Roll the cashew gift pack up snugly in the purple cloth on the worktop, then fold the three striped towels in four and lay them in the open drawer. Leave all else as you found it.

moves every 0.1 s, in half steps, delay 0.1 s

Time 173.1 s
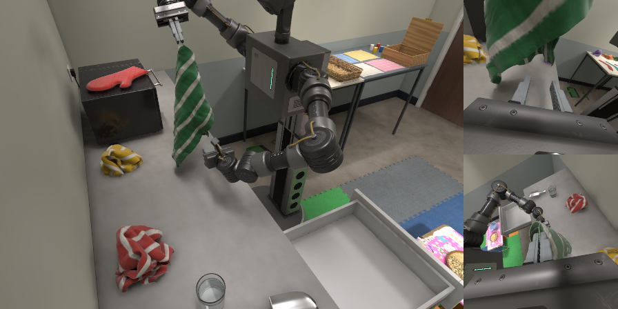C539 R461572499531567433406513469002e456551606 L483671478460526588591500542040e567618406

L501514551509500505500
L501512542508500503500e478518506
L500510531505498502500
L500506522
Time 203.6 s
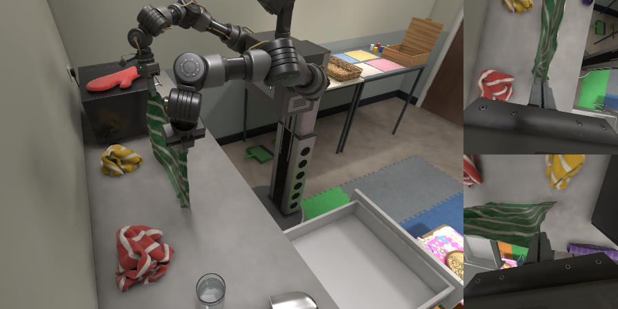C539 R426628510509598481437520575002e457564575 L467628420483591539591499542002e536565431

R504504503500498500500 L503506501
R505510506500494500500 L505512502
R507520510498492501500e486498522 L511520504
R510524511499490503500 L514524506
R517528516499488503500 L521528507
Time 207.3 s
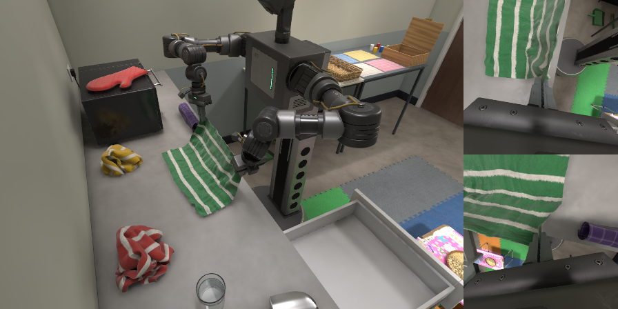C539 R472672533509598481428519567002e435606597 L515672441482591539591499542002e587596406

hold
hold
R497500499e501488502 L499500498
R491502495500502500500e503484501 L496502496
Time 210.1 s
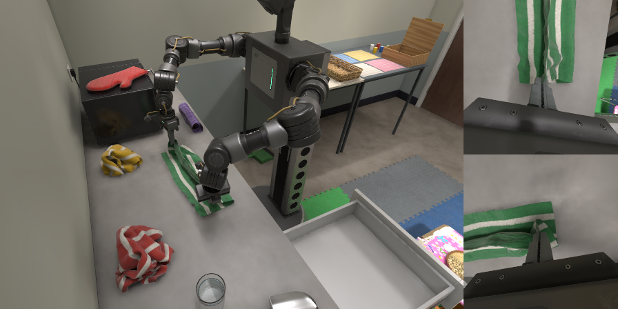C539 R436691513504600491449510585002e442604577 L485691425490592538594496535002e550600411

R484538490503510501500 L481536489499504498500
R484538490505508502500 L481536489
R487534491504508503500 L484532490
R489528492503506501500 L488528493498502501500
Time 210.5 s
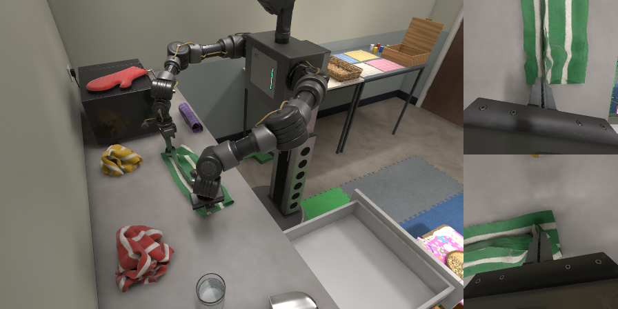C539 R432699511503600493454507589002e445610571 L481698423492592538594495532002e542604414

R491520495503506501500 L490520494
R494514496 L494514496499502498500
hold
hold
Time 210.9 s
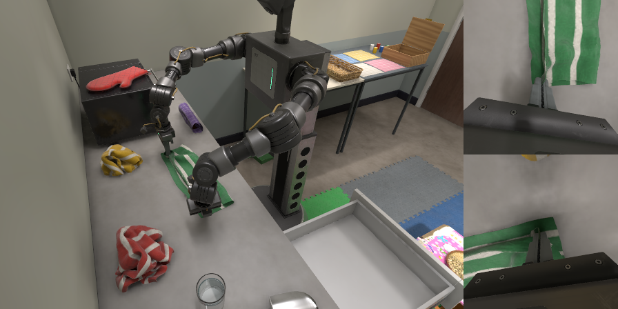C539 R430703509502600495457505590002e447613567 L479703421492592538595495532002e538607415

L500500500
hold
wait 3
R496500502 L499500498
R493500504 L496500497
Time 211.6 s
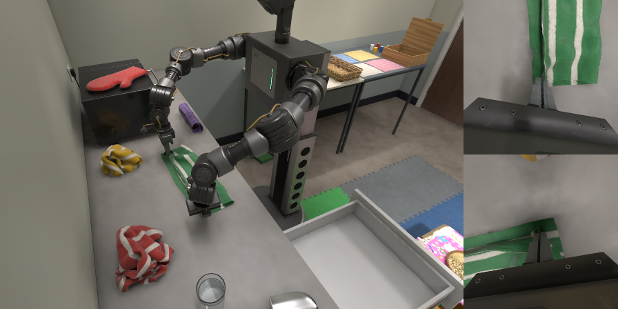C539 R430704509502600495458505590002e447613567 L479703421493592538595495531002e537608416

R488502504 L493502495
R485502505 L491502491
R485502505 L490502489
R485500505 L490502489
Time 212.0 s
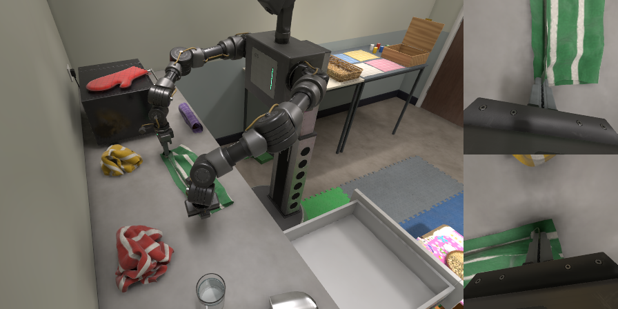C539 R428704510502600495458505590002e447614567 L478704420493592538595495531002e536608417

R487500506 L492502493
R491502504 L495502494
R493502504
hold
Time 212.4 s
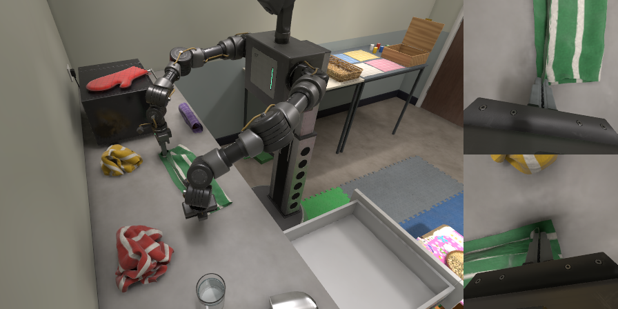C539 R426704510502600495458506590002e447614567 L476704419493592538595494531002e533609418

L501498497
hold
hold
R499500503500500500528 L501498497500500500528
L498498496
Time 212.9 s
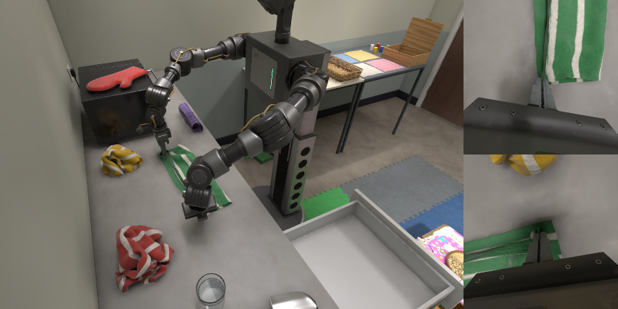C539 R425704510502600495458506590002e447614567 L476704418493592538595494531002e533609418

R496498502 L498498496
L496498497
R497498499 L496498497
R499498498
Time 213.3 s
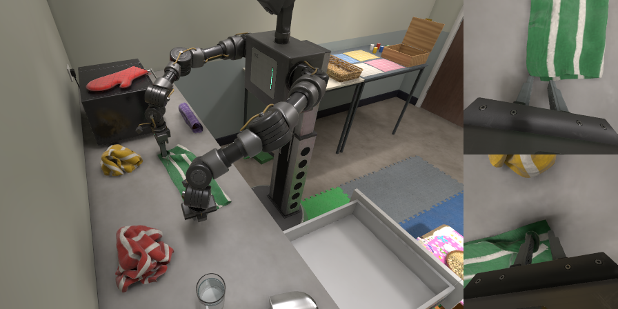C539 R425704511502600495458506590030e447614567 L475704417493592538595494531030e533609418

R499498498 L497498499
R499498498 L497498499
hold
hold
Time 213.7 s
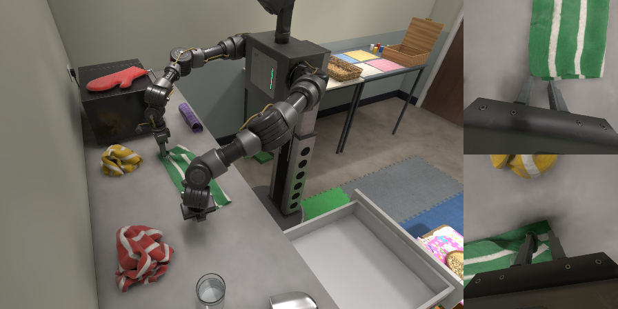C539 R425704510502600495458506590030e448614566 L475704417493592538595494531030e532609419

hold
R500492500 L501490497
R498482501 L501478497
R498472501 L502464495
R499464503 L502456495500498500500
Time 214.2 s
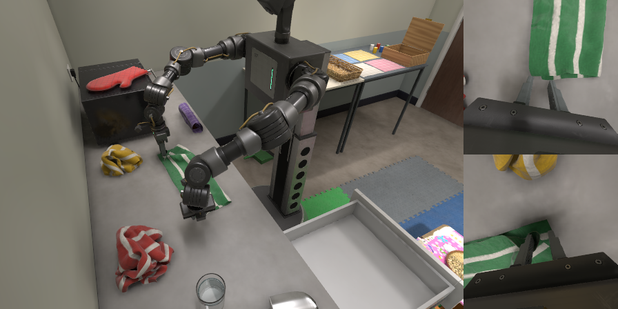C539 R424702510502600495458506590030e448613566 L475701417493592538595495531030e532608419

R499454503 L502446499496490497500
R499446503 L504442507496482496500
R500446504500492500500 L503450516494474492500
R503452505500484500500 L506462522493466490500
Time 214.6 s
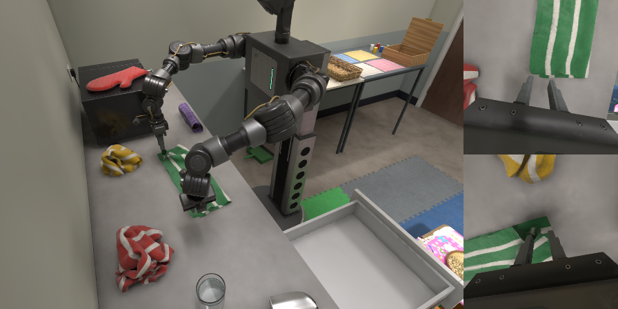C539 R424692511502600495457506590030e447607568 L475691417491593535592494539030e536601417

R503464505501476502500 L505468524493464490500
R504478507501472502500 L505470524493462490500
R502484508499470503500e495474513 L504470527492462488500
R503486510498470501500 L506470526492462488500
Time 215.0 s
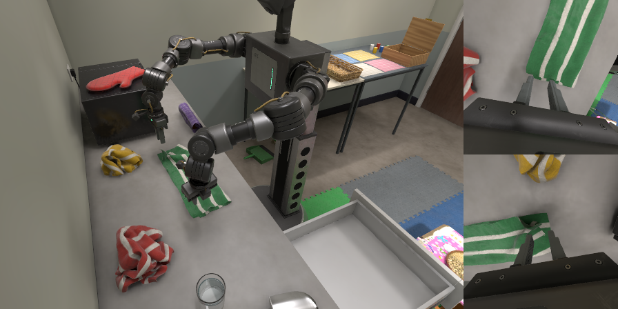C539 R425686512502600495443505582030e446602570 L476684422490596528578490562030e541597415

R503484510500468500500 L504470527492464488500
R504484509500468500500 L504468527493462490500
R506484508499468503500 L506468526492462488500
R506484508499470503500 L508470525492462488500
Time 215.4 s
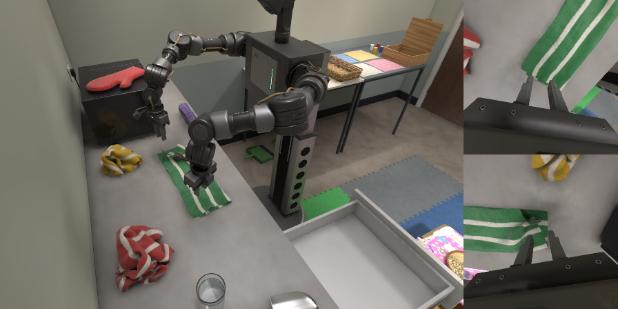C539 R425683514502600495426505568030e446597572 L477678427491598520559489580030e543593415

R505486506500474500500 L505472524493468490500e494474510
R502488508500478500500 L503478521494474492500
R500492504500482500500 L503484514495480494500
R501494502498488501500 L503488510497484495500
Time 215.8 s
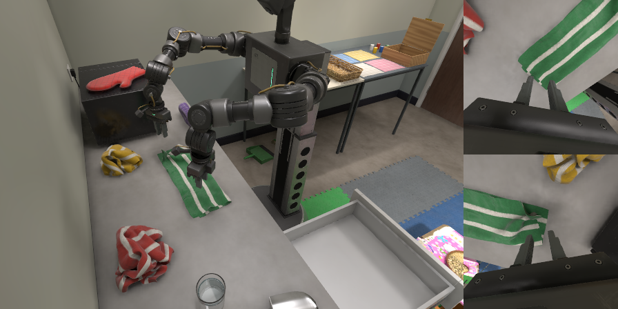C539 R426680515502600495416504553030e445594574 L478673431494599514540490591030e542589416

R502498499500494500500 L503494505
hold
hold
hold
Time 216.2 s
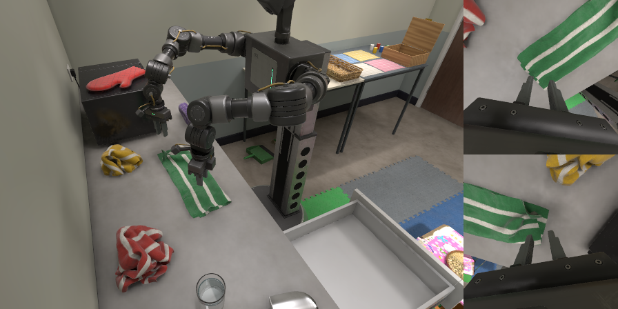C539 R426680515502600495413504550030e445593574 L479672432495599513535490593030e542588417

R501498502
hold
hold
hold
R505498506500494500500 L497502508500494500520
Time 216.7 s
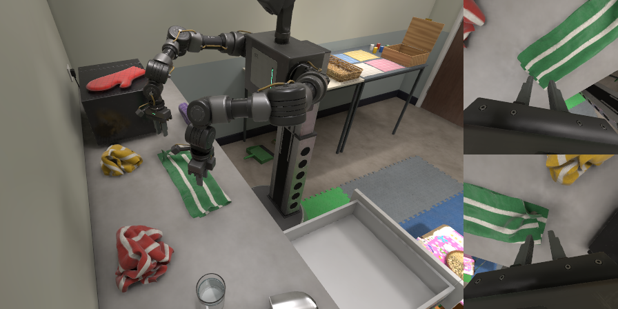C539 R426679515502600495414504550030e445593574 L479672432495599513535490593030e542588417

R509494513498490501500 L493508517499490498500
R513488522498484501500 L488512530497484499500
R517486530498480501500 L484516539496478497500
R523482538501472502500 L480520550496472497500
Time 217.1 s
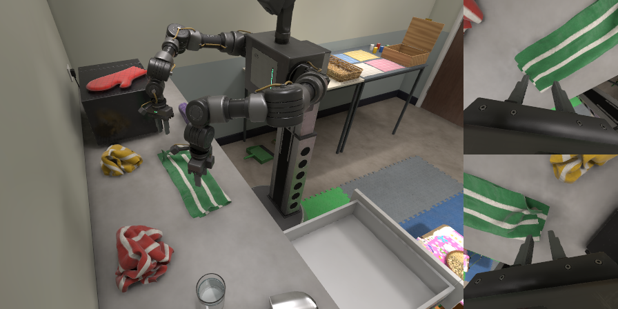C539 R428678518502600495410504543030e444592578 L477674436495599511527490596050e540589418

R527478542501468502500e491466545 L478526555496466496500
R529476546501466502500e491466549 L476528561496464496500
R530476548498464501500e492466551 L475528562496464496500
R530476548498464501500 L476526563496464496500
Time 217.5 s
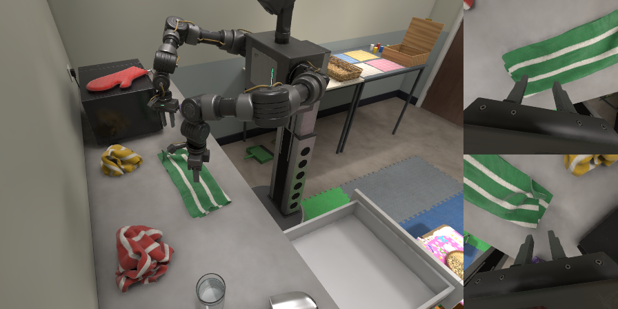C539 R433674525502600495403503525030e442586586 L473678445495600508507492599050e532592421

R530478548498464501500 L476526563496462496500e444508541
R531482549498466501500 L475528562496464496500e446500544
R534486550496466500500 L476528559496464496500e447504546
R535488552493466499500 L476526561496464496500
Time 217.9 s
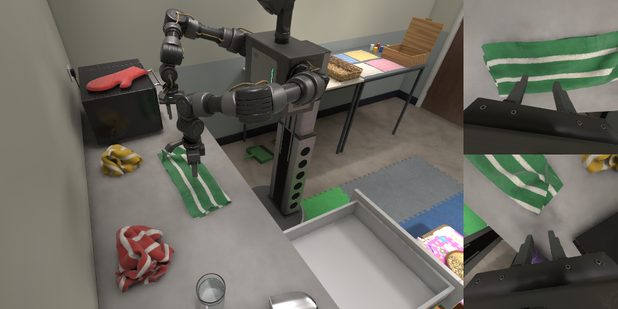C539 R440670536502600494400502498030e440581597 L467685459498600504479496598050e521594429

R534492555490466498500 L476530561496464496500
R534492555490468498500 L477544554496470497500
R533494553490468498500 L481560543497478499500
R531494545493470499500 L489566528
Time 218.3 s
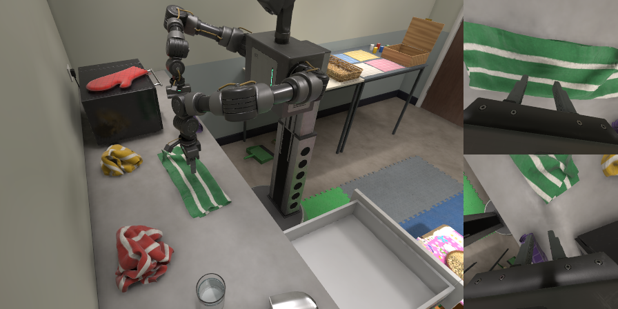C539 R447668547504599488403501475030e439579611 L463692471500600500457500590050e511598438

R527496536493476499500 L495562516500496500500
R520496526496482500500 L499548507
R514496520497488499500 L499536503
R508498512499492498500 L499518503
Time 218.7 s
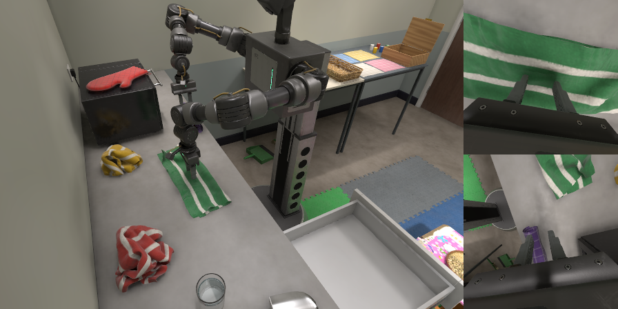C539 R451667554507599485408500460030e439579622 L462703474501600500454500589050e507607442

hold
R500500500500500500500 L500500500
hold
hold
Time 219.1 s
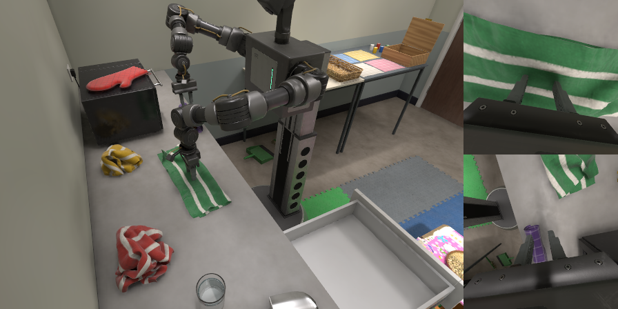C539 R452667555507598484409500458030e439580624 L462705474500600500454500589050e506609443

L500502500
L500504500
L500506500
L500506500
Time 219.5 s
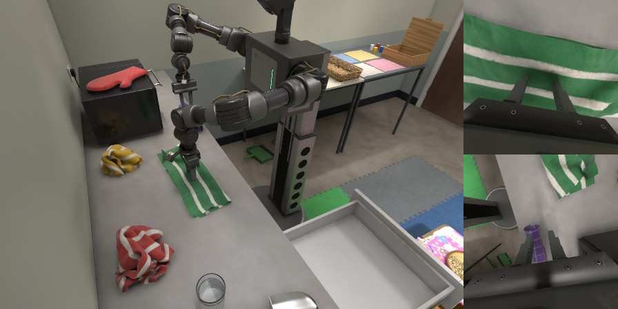C539 R452667555507598484409500458030e439579624 L461706474500600500454500589050e506609443

L500506500
L500506500
L502506499
hold
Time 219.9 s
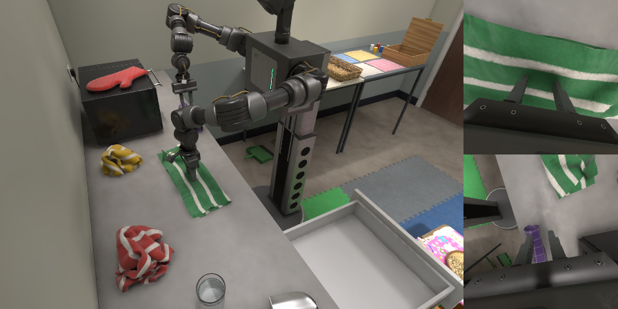C539 R452667555507598484409500458030e439579624 L461707474500600500454500589050e506610443

hold
L500506500500500500492
R500500500
hold
L502506499499500498492
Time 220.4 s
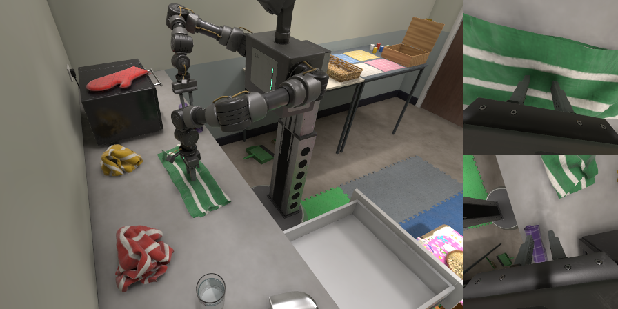C539 R452667555507598484409500458030e439579624 L461707474500600500454500589044e506610443

hold
L502506499500500500492
hold
L502506499500500500492
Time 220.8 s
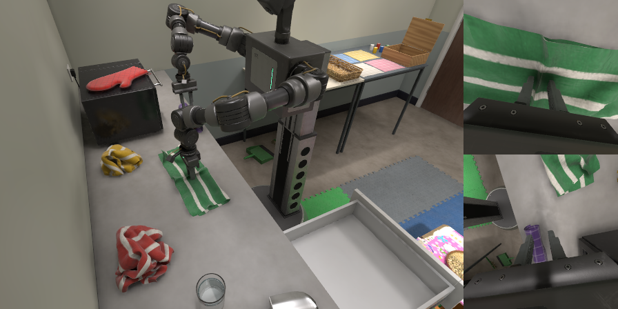C539 R452667555507598484409500458030e439579624 L461707474500600500454500589028e506610443

hold
L502508499499500498492
hold
L502506499499500498495
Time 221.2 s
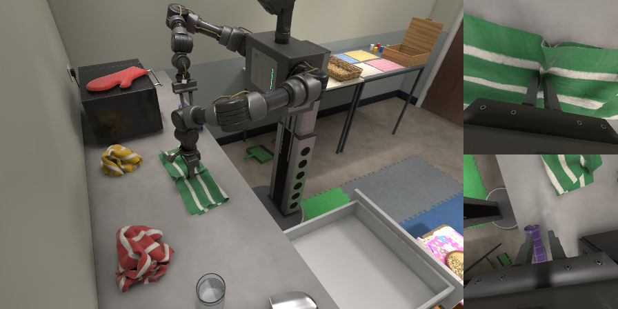C539 R452667555507598484409500458030e439579624 L461707474500600500454500589013e506610443

hold
L502506499502500499497
hold
L500506500500500500497
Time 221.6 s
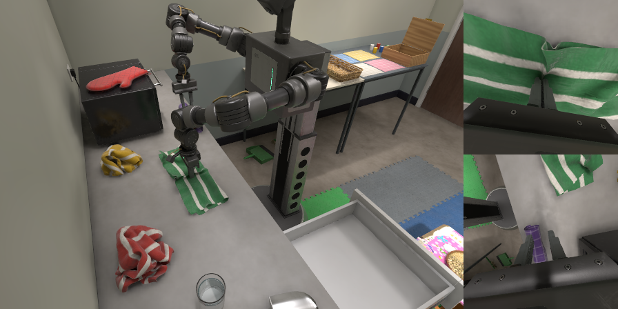C539 R452667555507598484409500458030e439579624 L462707474500600500454500589003e506610443

hold
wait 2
L502508499
hold
L500506500
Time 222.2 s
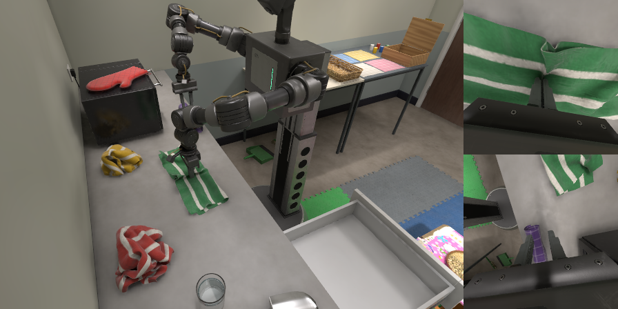C539 R452667555507598484409500458030e439579624 L462707474500600500454500589002e506610443

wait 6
L500508500
hold
L500506500
hold
hold
L500502500
L502496499
L500490500
L500480500
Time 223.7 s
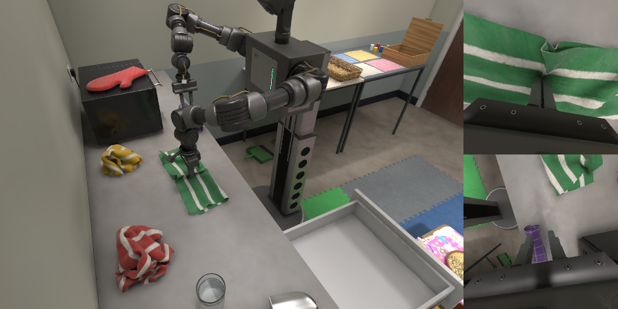C539 R452667555507598484409500458030e439579624 L462706474500600500454500589002e506610443

L500472500
L500468500
L500466500
L500466500
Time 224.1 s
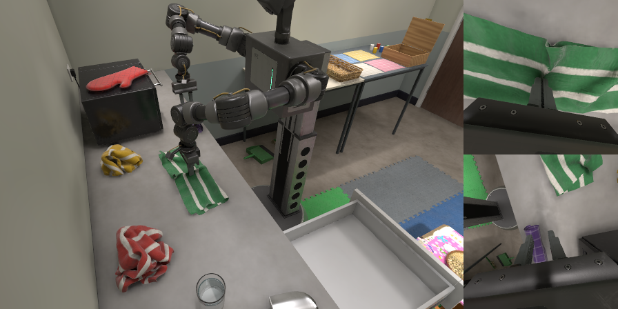C539 R452667555507598484409500458030e439579624 L461702474500600500454500589002e507607442

L500466500
L500466500
L499470498e503472501
L501474497e502470504
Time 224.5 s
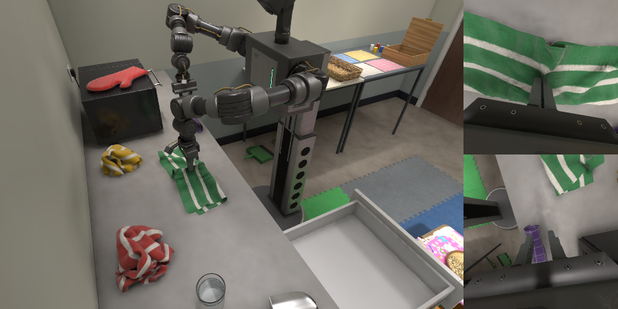C539 R452667555507598484409500458030e439579624 L461695474500600500454500589002e508602442

L502482499e502474504
L501486502e500480504
Le501486502
hold
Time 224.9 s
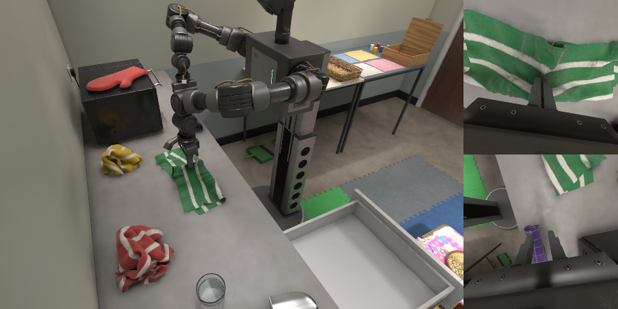C539 R452667555507598484409500458030e439579624 L462691474500600500454500589002e508597442

hold
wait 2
L500504500
L500508500
L500516500
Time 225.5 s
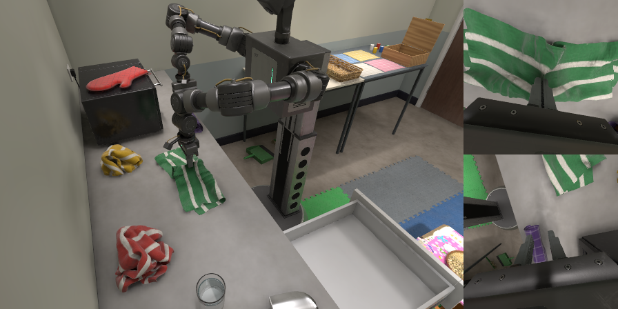C539 R452667555507598484409500458030e439579624 L461691474500600500454500589002e508597442

L500520500
L500526500
L500530500
L503534501
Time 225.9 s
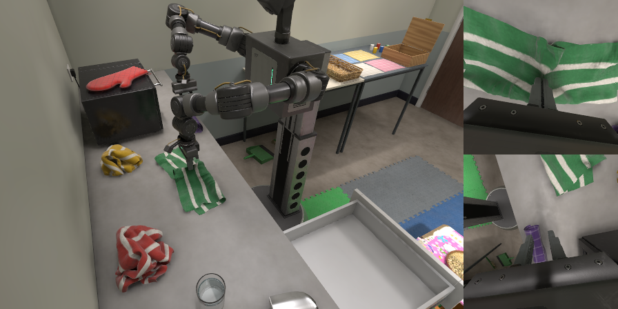C539 R452667555507598484409500458030e439579624 L461695474500600500454500589002e507599443

L502534499
L500532500
L500532500
L501528502
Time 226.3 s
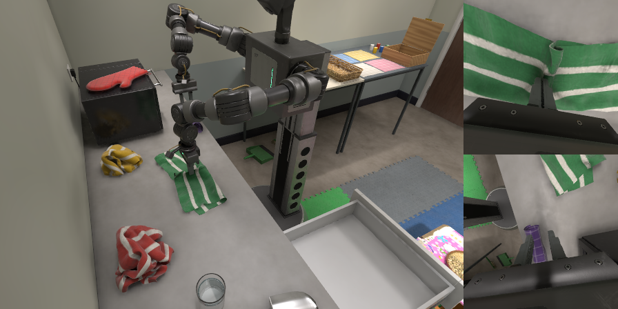C539 R452667555507598484409500458030e439579624 L462702474500600500454500589002e506604443

L500524500
L500518500
L500512500
hold
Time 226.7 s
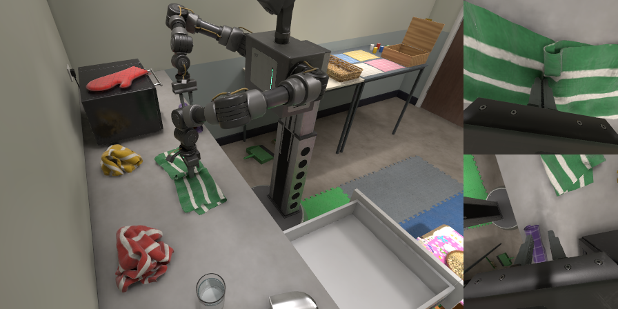C539 R452667555507598484409500458030e439579624 L461706474500600500454500589002e506608443

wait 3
L500504500
hold
L502502499
hold
L500502500
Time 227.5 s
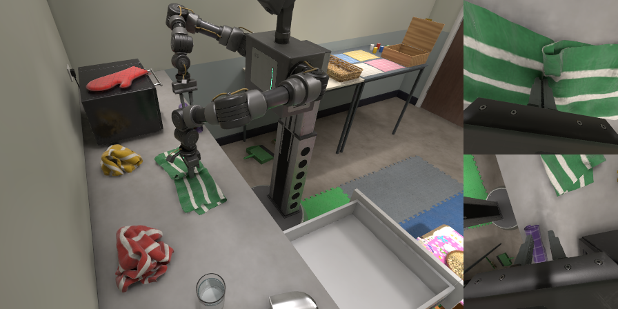C539 R452667555507598484409500458030e439579624 L462707474500600500454500589002e506608444

hold
hold
L500502500500500500540
L500502500500500500540
L500502500500500500540
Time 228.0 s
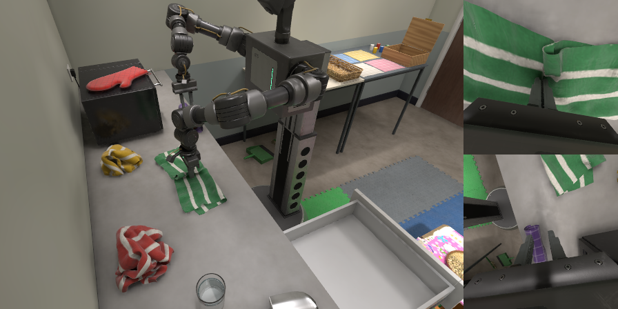C539 R452667555507598484409500458030e439579624 L461707474500600500454500589007e506608444

L502502499500500500540
L502502499500500500540
L501502502500500500540
L501502502500500500531
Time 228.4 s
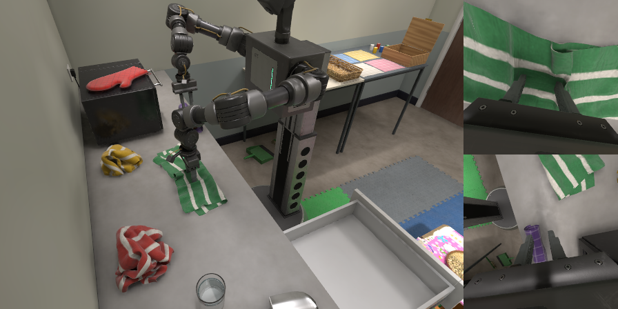C539 R452667555507598484409500458030e439579624 L462707474500600500454500589058e506608443

hold
L500502500
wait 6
L500504500
hold
L500502500
hold
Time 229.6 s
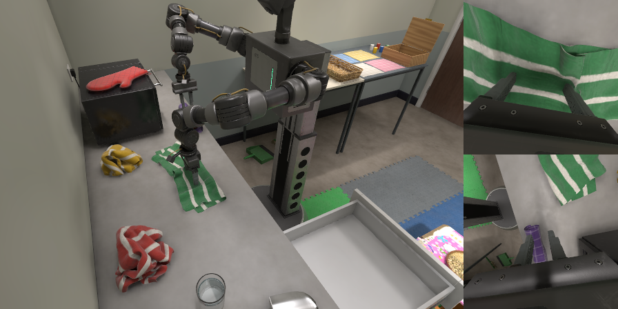C539 R452667555507598484409500458030e439579624 L462707474500600500454500589095e506608443

hold
L500496500499500498510
L498490501
L499482503500498500500
L498476505
L496474511500498500500
